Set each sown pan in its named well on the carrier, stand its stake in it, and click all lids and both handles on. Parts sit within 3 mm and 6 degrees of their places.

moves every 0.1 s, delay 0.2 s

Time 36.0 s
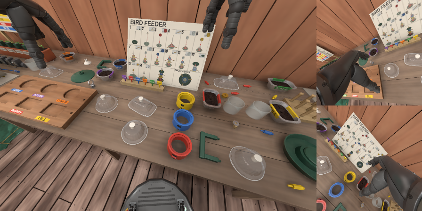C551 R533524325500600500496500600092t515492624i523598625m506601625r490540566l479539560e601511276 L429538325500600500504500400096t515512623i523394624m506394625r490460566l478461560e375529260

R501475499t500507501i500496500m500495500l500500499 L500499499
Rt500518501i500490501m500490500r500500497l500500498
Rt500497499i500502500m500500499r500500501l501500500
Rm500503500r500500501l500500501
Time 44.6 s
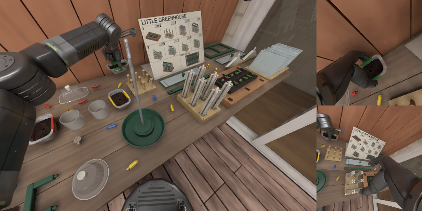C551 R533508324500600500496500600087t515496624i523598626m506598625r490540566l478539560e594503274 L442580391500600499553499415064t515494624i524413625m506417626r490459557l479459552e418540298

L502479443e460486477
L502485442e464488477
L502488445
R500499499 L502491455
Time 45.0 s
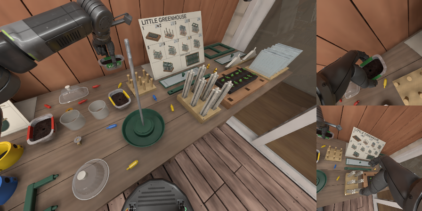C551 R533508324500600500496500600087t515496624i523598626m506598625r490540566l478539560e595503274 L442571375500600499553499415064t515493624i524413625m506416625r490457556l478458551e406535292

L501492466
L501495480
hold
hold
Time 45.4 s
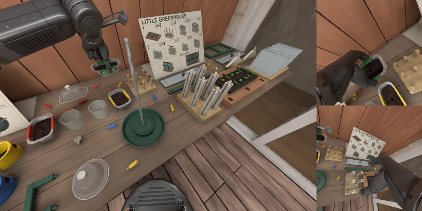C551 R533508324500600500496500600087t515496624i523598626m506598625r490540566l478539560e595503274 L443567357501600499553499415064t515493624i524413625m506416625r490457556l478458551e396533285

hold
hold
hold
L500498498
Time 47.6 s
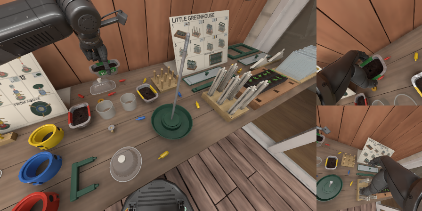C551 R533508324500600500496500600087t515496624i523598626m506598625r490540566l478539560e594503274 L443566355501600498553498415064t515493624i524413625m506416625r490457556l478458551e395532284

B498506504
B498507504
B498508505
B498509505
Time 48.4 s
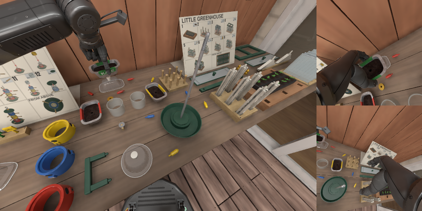C551 R533508324500600500496500600087t515496624i523598626m506598625r490540566l478539560e595503274 L443567355501600498553498415064t515493624i524413625m506416625r490457556l478458551e396532285

B497510506
B497511507
B497511506
B497510506
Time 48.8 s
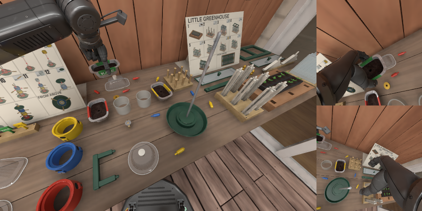C551 R533508324500600500496500600087t515496624i523598626m506598625r490540566l478539560e595503274 L443567355501600498553498415064t515493624i524413625m506416625r490457556l478458551e396532285

B497510506
B497510506
B497509506
B498509506
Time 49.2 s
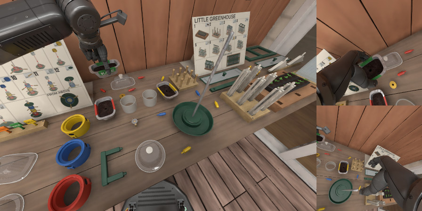C551 R533508324500600500496500600087t515496624i523598626m506598625r490540566l478539560e595503274 L443567355501600498553498415064t515493624i524413625m506416625r490457556l478458551e396532285

B498508505
Lt500486499i499505500m501507499 B498508504
B498507504
B498506504
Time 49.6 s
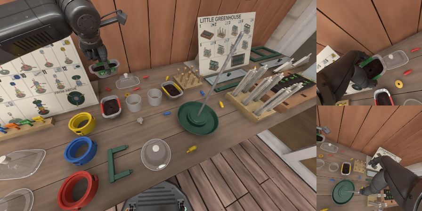C551 R533508324500600500496500600087t515496624i523598626m506598625r490540566l478539560e595503274 L443567355501600498553498415064t515493624i524413625m506416625r490457556l478458551e396532285

B498505503
B499504502
B499503502
B499503502
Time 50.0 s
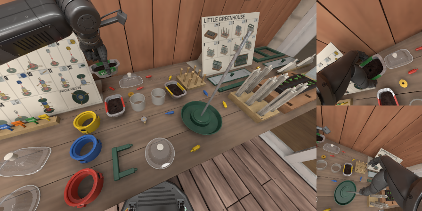C551 R533508324500600500496500600087t515496624i523598626m506598625r490540566l478539560e595503274 L443567355501600498553498415063t515493624i523412625m507416625r490457556l478458551e395532285

hold
hold
hold
hold
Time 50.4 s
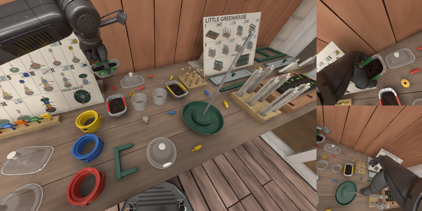C551 R533508324500600500496500600087t515496624i523598626m506598625r490540566l478539560e595503274 L443567355501600498553498415063t515493624i523412625m507416625r490457556l478458551e395532285

B500501501
hold
B499502501
hold
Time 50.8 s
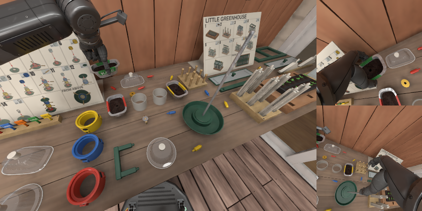C551 R533508324500600500496500600087t515496624i523598626m506598625r490540566l478539560e594503274 L443567355501600498553498415063t515493624i523412625m507416625r490457556l478458551e395532285

B499503501
B500503502
B499503502
B499503502
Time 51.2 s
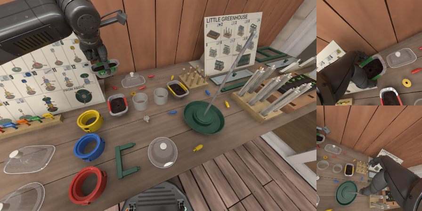C551 R533508324500600500496500600087t515496624i523598626m506598625r490540566l478539560e595503274 L443567355501600498553498415063t515493624i523412625m507416625r490457556l478458551e395532285

B499504502
B499504503
B499504503
B499504503
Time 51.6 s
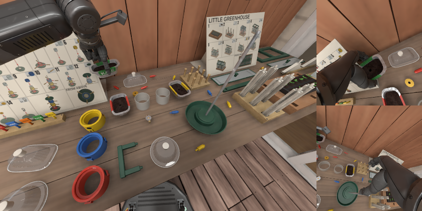C551 R533508324500600500496500600087t515496624i523598626m506598625r490540566l478539560e594503274 L443567355501600498553498415063t515493624i523412625m507416625r490457556l478458551e395532284

B499505502
B498505503
B498505503
B499505503
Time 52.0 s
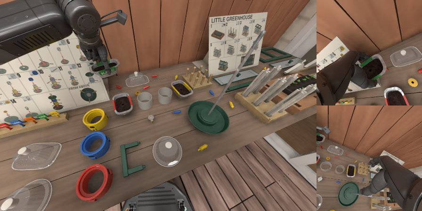C551 R533508324500600500496500600087t515496624i523598626m506598625r490540566l478539560e595503274 L443567355501600498553498415063t515493624i523413625m507416625r490457556l478458551e395532285

B499505503
B498505503
B498505503
B499506503
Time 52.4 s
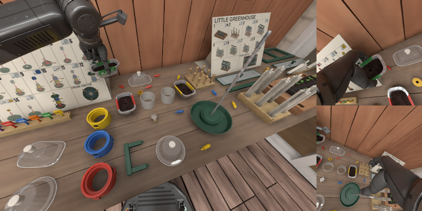C551 R533508324500600500496500600087t515496624i523598626m506598625r490540566l478539560e594503273 L443567355501600498553498415063t515493624i523413625m507416625r490457556l478458551e395532284

Lt501487500m499507500 B499506503
B498505503
B498505504
B499505504
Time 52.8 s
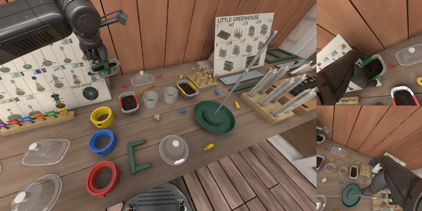C551 R533508324500600500496500600087t515496624i523598626m506598625r490540566l478539560e595503274 L443567355501600498553498415064t515493624i523412625m507416626r490457556l478458551e396532285

B499505503
B498505503
B498505503
B499505503
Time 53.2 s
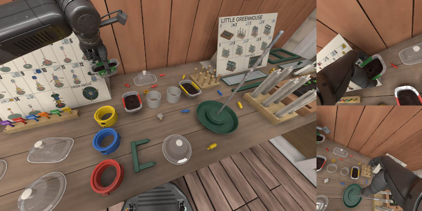C551 R533508324500600500496500600087t515496624i523598626m506598625r490540566l478539560e595503274 L443567355501600498553498415064t515493624i523412625m507416626r490457556l478458551e396532285

B499505502
B499505502
B499504503
B499504503
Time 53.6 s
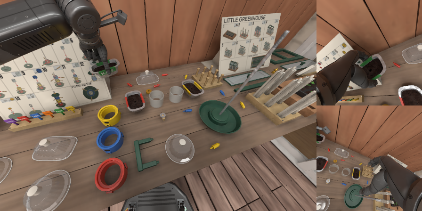C551 R533508324500600500496500600087t515496624i523598626m506598625r490540566l478539560e595503274 L443567355501600498553498415064t515493624i523412625m507416626r490457556l478458551e395532285

B499504502
B499504502
B499503502
B499503502
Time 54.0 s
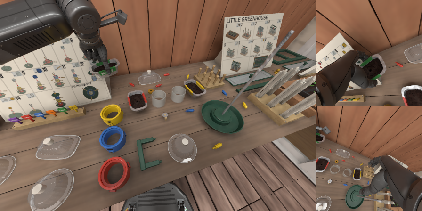C551 R533508324500600500496500600087t515496624i523598626m506598625r490540566l478539560e594503274 L443567355501600498553498415064t515493624i523412625m507416626r490457556l478458551e395532285

hold
B499502501
B499502501
hold
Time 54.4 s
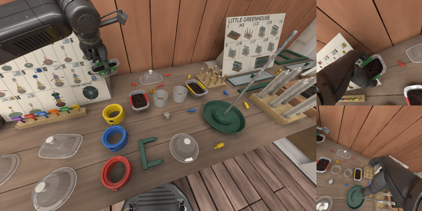C551 R533508324500600500496500600087t515496624i523598626m506598625r490540566l478539560e595503274 L443567355501600498553498415064t515493624i523412625m507416626r490457556l478458551e395532285

B500501501
hold
hold
B500501500
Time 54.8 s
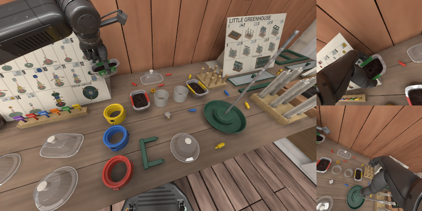C551 R533508324500600500496500600087t515496624i523598626m506598625r490540566l478539560e595503274 L443567355501600498553498415064t515493624i523412625m507416626r490457556l478458551e395532285

B499502501
B499503502
B499504503
B498506504
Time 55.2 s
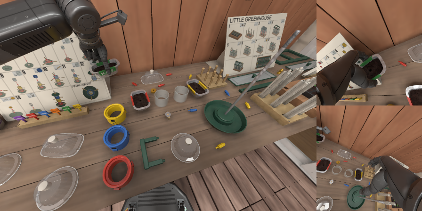C551 R533508324500600500496500600087t515496624i523598626m506598625r490540566l478539560e594503274 L443567355501600498553498415064t515493624i523412625m507416626r490457556l478458551e395532285

B498507504
B498508505
B497509506
B497510506
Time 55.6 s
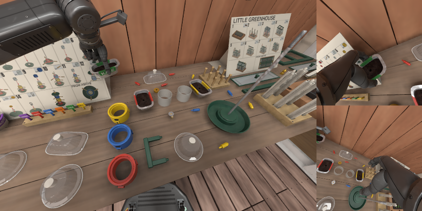C551 R533508324500600500496500600087t515496624i523598626m506598625r490540566l478539560e595503274 L443567355501600498553498415064t515493624i523412625m507416626r490457556l478458551e396532285

B497510506
B497510506
B497510506
B498509505
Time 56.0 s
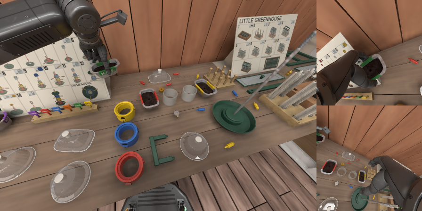C551 R533508324500600500496500600087t515496624i523598626m506598625r490540566l478539560e594503274 L443567355501600498553498415064t515493624i523412625m507416626r490457556l478458551e395532284

B498508505
B498507504
Li501505501m499507499 B498506503
B499504502
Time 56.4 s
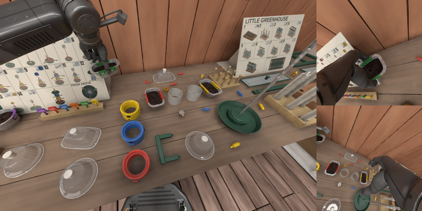C551 R533508324500600500496500600087t515496624i523598626m506598625r490540566l478539560e595503274 L443567355501600498553498415064t515493624i523412625m507416626r490457556l478458551e396532285

B499503502
hold
B498505503
B497512507
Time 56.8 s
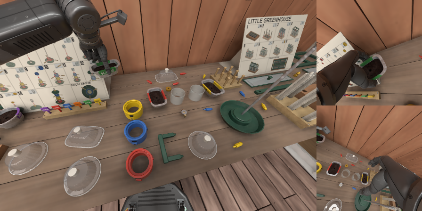C551 R533508324500600500496500600087t515496624i523598626m506598625r490540566l478539560e595503274 L443567355501600498553498415064t515493624i524412626m507416626r490457556l478458551e395532285

B494521513
B491530518
B488538523
B486544526
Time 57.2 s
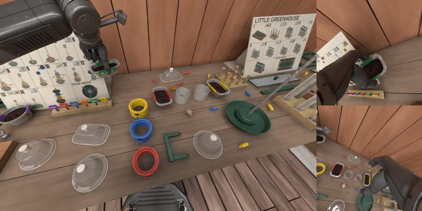C551 R533508324499600500496500600087t515496624i523598626m506598625r490540566l478539560e595503273 L443566354500600498553498415064t515493624i524412626m507416626r490457556l478458551e396532285

B484550530
B482556534
B481561537
B480564538
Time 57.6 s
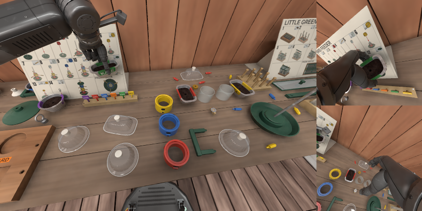C551 R533508324500600500496500600087t515496624i523598626m506598625r490540566l478539560e598503273 L443567354500600498553498415064t515493624i524412626m506416626r490457556l478458551e398532286

B479567540
B478567541
B477568542
B478567541
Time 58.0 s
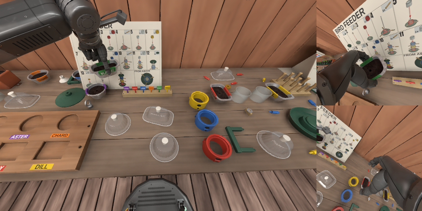C551 R533508324500600500496500600087t515496624i523598626m506598625r490540566l478539560e599503273 L443567354501600498553498415064t515493624i524412626m506416626r490457556l478458551e400532287

B479565539
B480563538
B481559536
B483554533
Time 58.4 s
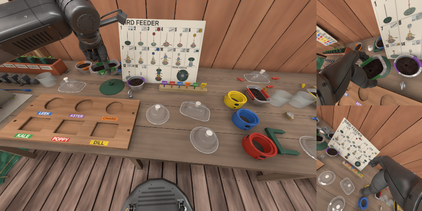C551 R533508324500600500496500600087t515496624i523598626m506598625r490540566l478539560e595503274 L443567355501600498553498415064t515493624i524412626m506416626r490457556l478458551e396532284

B485548529
B487541525
B489534520
Lt502487499i499506500 B492526516
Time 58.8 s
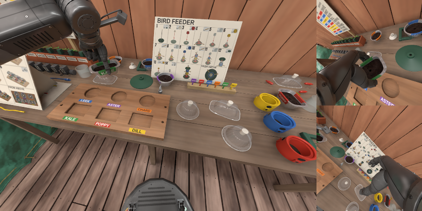C551 R533508324500600500496500600087t515496624i523598626m506598625r490540566l478539560e598503274 L443567355501600499553498415064t515493624i524412626m506416626r490457556l478458551e399532286

B495518511
B498509506
hold
hold
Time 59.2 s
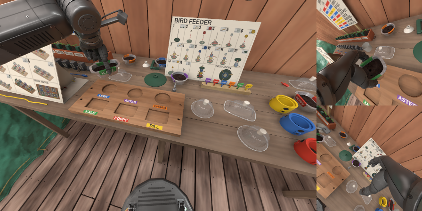C551 R534508324500600500496500600087t515496624i523598626m506598625r490540566l478539560e596503274 L444567355501600499553498415064t516492624i524412626m506416626r490457556l478458551e397532285

Lt499487500
hold
hold
hold
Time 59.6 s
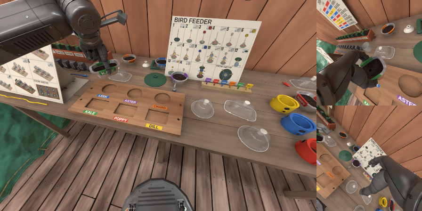C551 R533508324500600500496500600087t515496624i523598626m506598625r490540566l478539560e594503274 L443567355501600498553498415064t516493624i524412626m506416626r490457556l478458551e395532284

hold
hold
R513505500500504500500 L498500494500505500500
R526511500500509500500 L494501488500510500500
R540519501500515500500 L490503482501515500500
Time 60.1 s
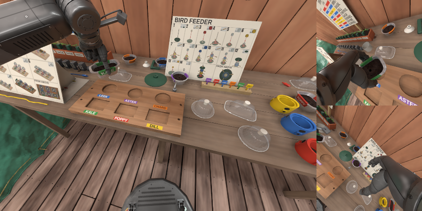C551 R533508324500600500496500600087t515496624i523598626m506598625r490540566l478539560e595503273 L443567355501600498553498415064t515493624i524412625m506416626r490457556l478458551e395533284

R548523502500518500500 L490504479501518500500
R553526503500519500500e531520486 L488505477501519500500
R554525503500519500500e529520485 L488505477500520500500
R554525502500520500500e527520485 L488505477500520500500
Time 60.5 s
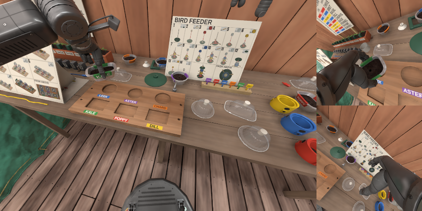C551 R546514325500600500513500599087t515496624i523598626m506598625r490540566l478539560e603508271 L440568349500600499537499407064t515493624i524412625m506416626r490457556l478458551e387535279

R554525502500520499500e525522487 L488504477500521500500
R554526503500520499500e523522486 L488504477500521500500
R554526503500520499500e521522486 L487506477500520500500
R555526503500520500500e520523486 L487510477500520500500
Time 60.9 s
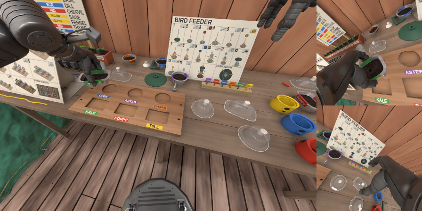C551 R567525326499600500538500592087t515496624i523598626m506598625r490540566l478539560e614517265 L435570341500600500511500401064t515493624i524412625m506416626r490457556l478458551e377540268

R554525503500520500500e518522486 L489514479501519500500
R554526503500519500500e516522487 L492520484500514500500
R554526503500520499500e514521488 L495523490500508500500
R554526503500520499500e512519489 L497515495
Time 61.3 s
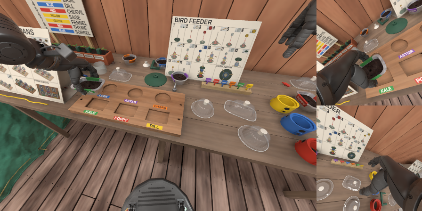C551 R588535328499600500561500579087t515496624i523598626m506598625r490540566l478539560e622525260 L430574332499600500484500401064t515493624i524412625m506416626r490457556l478458551e369545257

R554526503500520499500e511519489 L499506498500501500500
R554526503500520500500e509516490
R554526503500520500500 L500499499
R554525503500520499500
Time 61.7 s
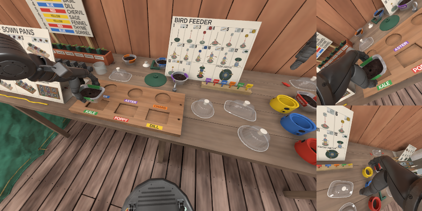C551 R609546329500600500580500560087t515496624i523598626m506598625r490540566l478539560e627533255 L429581330499600501477500403064t515493624i524412625m506416626r490457556l478458551e367548253

R554525502500519499500
R553525503501519499500
R554526503501520499500
R553526503500520499500
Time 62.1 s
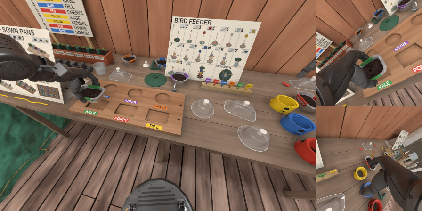C551 R633557331499600499594501534087t515496624i523598626m506598625r490540566l478539560e630540252 L429581330499600500477500403064t515493624i524412625m506416626r490457556l478458551e367548253

R554525503500520499500e497501507
R553525503500520499500
R552525503501519499500
R549528503501518499500
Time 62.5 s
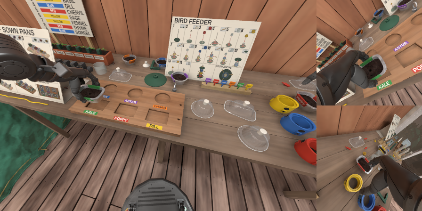C551 R654568332499600499600501508087t515496624i523598626m506598625r490540566l478539560e629541255 L429580330499600500477500403064t515493624i524412625m506416626r490457556l478458551e367548253

R544530502501516499500
R531529502501512499500
R518524502501507499500
R507514501501503500500
